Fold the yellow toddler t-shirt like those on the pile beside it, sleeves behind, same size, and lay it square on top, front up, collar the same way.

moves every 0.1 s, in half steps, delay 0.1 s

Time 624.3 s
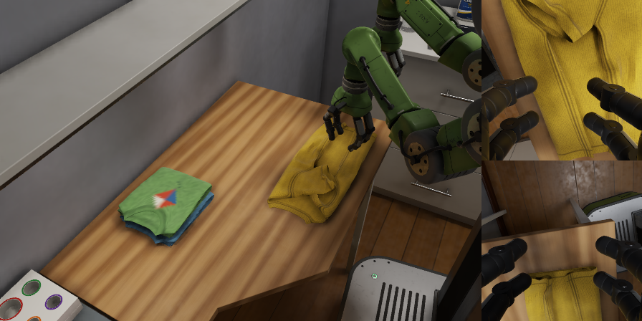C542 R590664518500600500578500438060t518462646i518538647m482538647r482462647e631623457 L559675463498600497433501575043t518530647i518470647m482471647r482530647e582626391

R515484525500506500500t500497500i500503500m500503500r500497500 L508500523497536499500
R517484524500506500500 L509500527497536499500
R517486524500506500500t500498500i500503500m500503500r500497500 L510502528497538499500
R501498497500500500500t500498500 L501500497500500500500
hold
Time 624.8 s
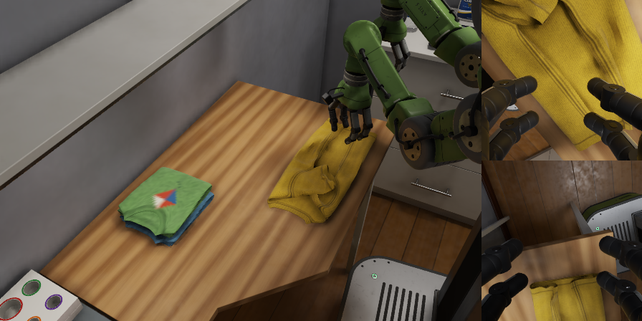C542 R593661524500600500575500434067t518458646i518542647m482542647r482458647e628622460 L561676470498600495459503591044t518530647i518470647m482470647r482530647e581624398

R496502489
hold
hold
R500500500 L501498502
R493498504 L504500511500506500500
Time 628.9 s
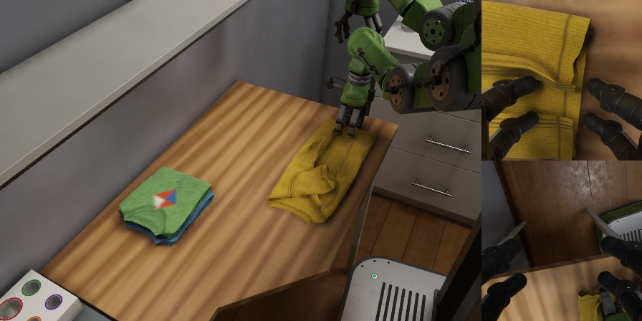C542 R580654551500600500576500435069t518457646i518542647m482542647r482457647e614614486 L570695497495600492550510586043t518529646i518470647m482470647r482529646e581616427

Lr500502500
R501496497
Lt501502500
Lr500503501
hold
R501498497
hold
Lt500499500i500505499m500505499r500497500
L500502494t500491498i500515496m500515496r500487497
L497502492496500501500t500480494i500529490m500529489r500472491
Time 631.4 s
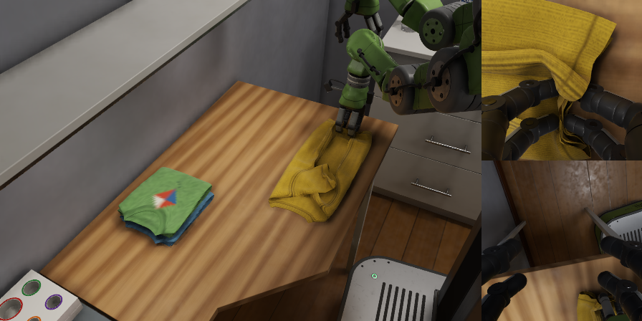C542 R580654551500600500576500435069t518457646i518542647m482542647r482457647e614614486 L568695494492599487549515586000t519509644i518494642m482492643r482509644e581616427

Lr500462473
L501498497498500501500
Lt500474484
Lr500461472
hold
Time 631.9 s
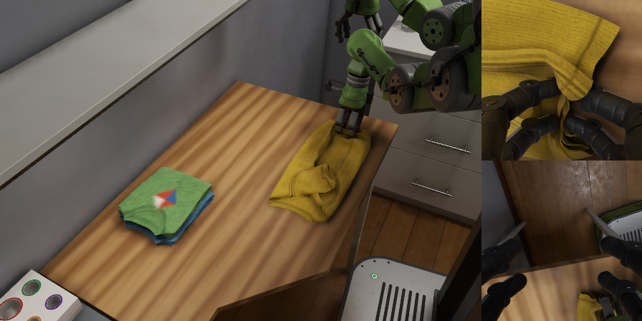C542 R580654551500600500576500435069t518457646i518542647m482542647r482457647e614613486 L568695493492599485549517585000t519509644i518494642m482492643r482509644e581616427

Lm500537473
hold
Lm500538472
hold
hold
hold
hold
hold
Lm500539472
hold
hold
Li500536475
Li500536474
hold
Lt500473483m500539471
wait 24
Lm500538472
hold
hold
hold
hold
hold
hold
hold
hold
hold
hold
hold
hold
hold
hold
hold
hold
hold
hold
hold
L499492496
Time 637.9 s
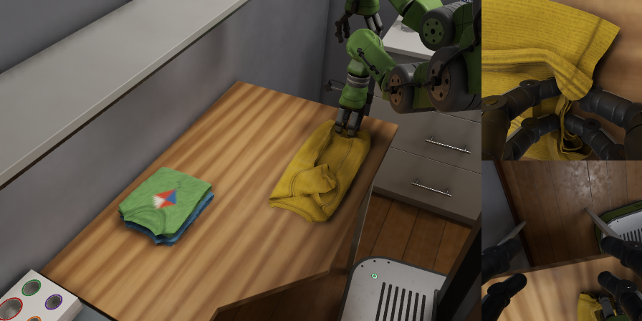C542 R580654551500600500576500435069t518457646i518542647m482542647r482457647e614613486 L568695493492599485549517585000t519509644i518494643m482492644r482508644e581616427

L497486492
L497480492r500461471
L499478490502500499500
L497476491
L496478489502500499500
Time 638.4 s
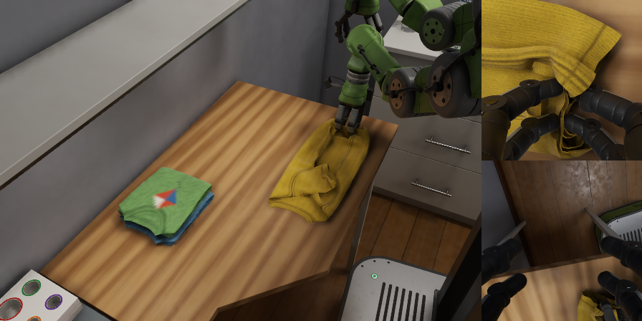C542 R580654551500600500576500435069t518457646i518542647m482542647r482457647e614613486 L567691492492599486549516586000t519509644i518494643m482492644r482508645e581617425

L496476489
L495476487502500499500
L494474487502500499500
L492474484502500499500
L490474482501500497500
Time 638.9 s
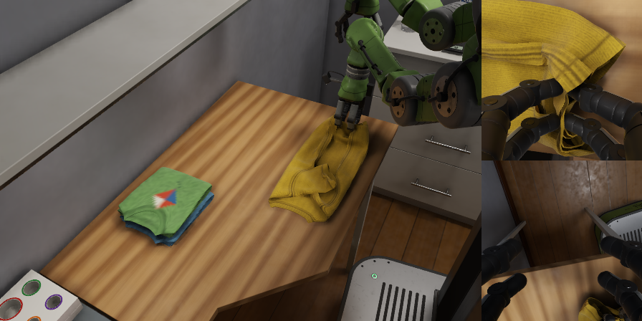C542 R580654551500600500576500435069t518457646i518542647m482542647r482457647e614613486 L565685489493599488549514586000t519509644i518494643m482492644r482508645e580618421

L490474482503500497500
L489474480504500499500
L490474478504500499500
L490472476503500497500
L487474475503500497500
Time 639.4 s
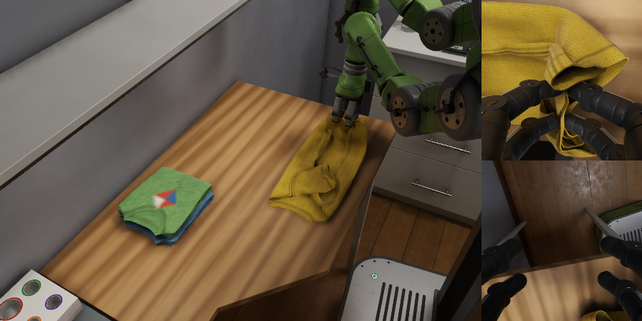C542 R580654551500600500576500435069t518457646i518542647m482542647r482457647e614613486 L562679485495600492550510586000t519509644i518494643m482492644r482508645e580619414

L485476474504500499500
L484476472504500499500
L483476470505500496500
L483478470505500496500
L483480468505500496500
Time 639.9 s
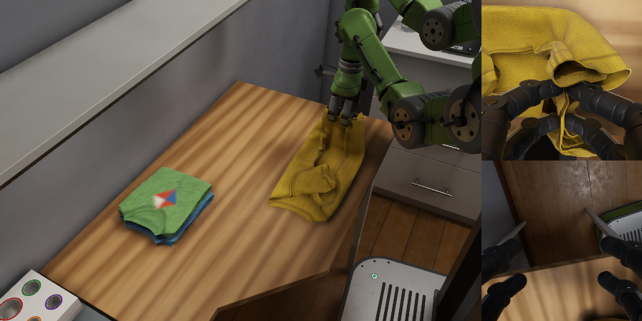C542 R580654551500600500576500435069t518457646i518542647m482542647r482457647e614613486 L559673479497600496550505586000t519509644i518494643m482492644r482508645e579620407

L482480466505500496500
L481482464505500496500
L480484465505500496500
L480486465507500496500
L479486463507500496500
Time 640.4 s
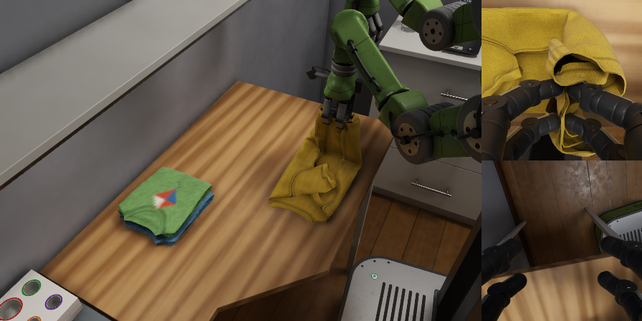C542 R580654551500600500576500435069t518457646i518542647m482542647r482457647e614613486 L553668470501600502550498587000t519509644i518494643m482492643r482509645e578621399

L478490461508500497500
L478490461506500498500
L480494460505500496500
L478496461507500496500
L478498461507500496500m500537473
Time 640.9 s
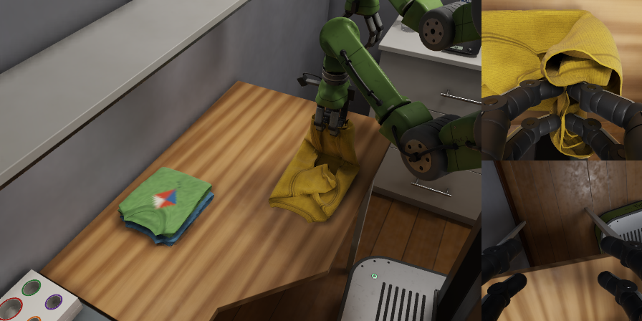C542 R580654551500600500576500435069t518457646i518542647m482542647r482457647e614613486 L548665462504600507550491586000t519509644i518494643m482492643r482509645e579622390

L478498461507500496500
L478502461507500496500
L479504463507500496500
L481506462508500497500
L481508464506500498500
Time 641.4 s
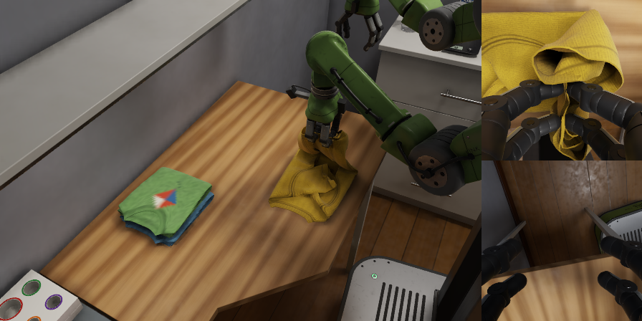C542 R580654551500600500576500435069t518457646i518542647m482542647r482457647e614614486 L542666451509598515549483585000t519509644i518494643m482492643r482509645e581623383

L481510464505500496500
L480510467505500496500
L483512468506500498500
L483514470506500498500
L485516469505500496500
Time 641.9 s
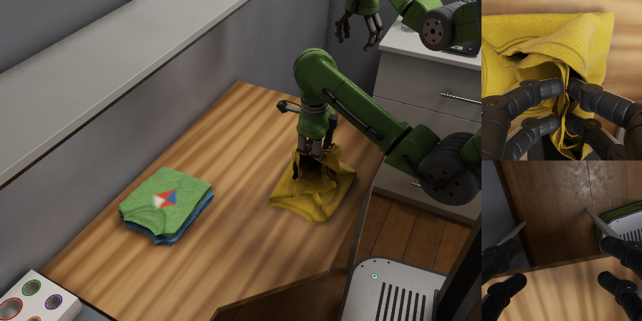C542 R580654551500600500576500435069t518457646i518542647m482542647r482457647e614614486 L537669443512597520549477584000t519509644i518494643m482492643r482509645e584624379

L486516471505500496500
L487518473506500498500
L485520475504498499500
L488520477504498499500
L488520479504500499500
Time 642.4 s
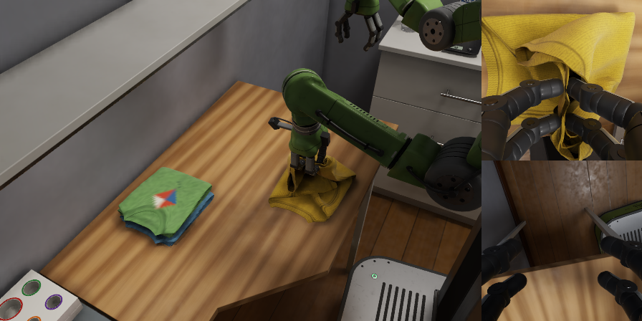C542 R580654551500600500576500435069t518457646i518542647m482542647r482457647e614614486 L533674437514596524547472583000t519509644i518494643m482492643r482509645e586625377

L491520480504500499500
L492520482504500499500
L492520484504500499500
L493520485
L494520487502500499500
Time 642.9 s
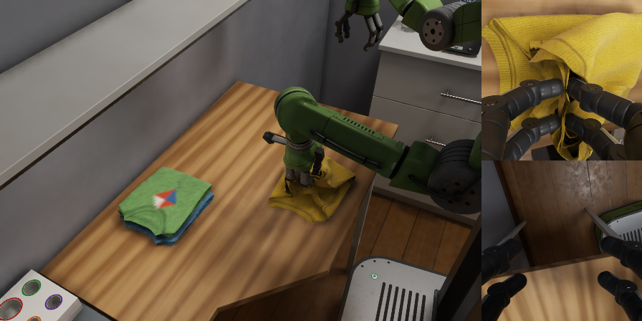C542 R580654551500600500576500435069t518457646i518542647m482542647r482457647e614614486 L530678433516595527547468582000t519509644i518494643m482492643r482509645e586626376

L494520489502500499500
L496520489502500499500
L497518491502500499500
L497516492
L497516492
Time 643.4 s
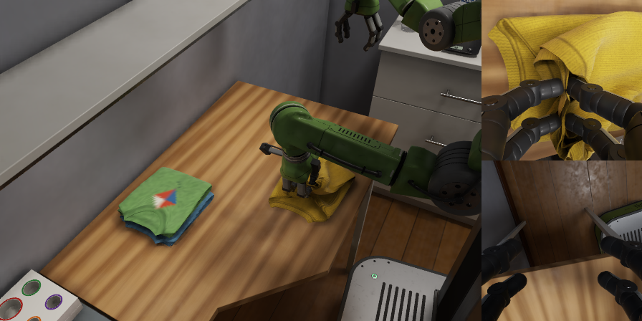C542 R580654551500600500576500435069t518457646i518542647m482542647r482457647e614614486 L528684430517594529547466582000t519509644i518494643m482492643r482509645e586627376

L499518492502500499500
L498516494
L499514496
L501512497
L501508497
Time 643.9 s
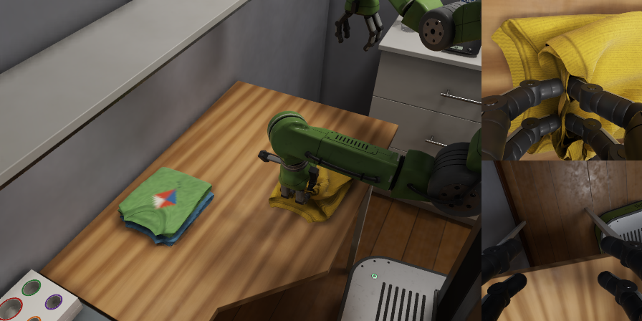C542 R580654551500600500576500435069t518457646i518542647m482542647r482457647e614614486 L528689429517594530547466581000t519509644i518494643m482492643r482509645e586628377

hold
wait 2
L501500496
L500500494
L499500492
L501502489498500501500
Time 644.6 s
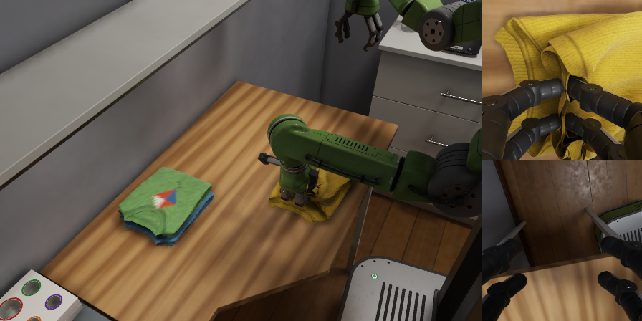C542 R580654551500600500576500435069t518457646i518542647m482542647r482457647e614614486 L528689429517594530547466581000t519509644i518494643m482492643r482509645e586628376

L501502489
L501502489498500501500
L498502488499500503500
L498502488
L501502489498500501500
